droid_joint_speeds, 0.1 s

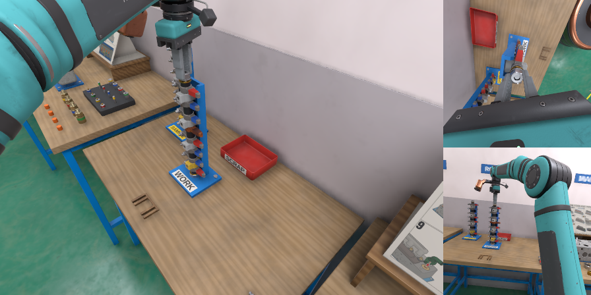R joints -37 16 65 0 98 -84, 659 449 379, 0 0 -100, -86 -51 0, 23. Base. Camera 406 -83 633, 43 63 -65, 82 -57 0

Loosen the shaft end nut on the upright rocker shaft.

[0.00, 0.00, -0.01, 0.01, 0.01, -2.07, 1.00, 0.000, 0.000, 0.00]
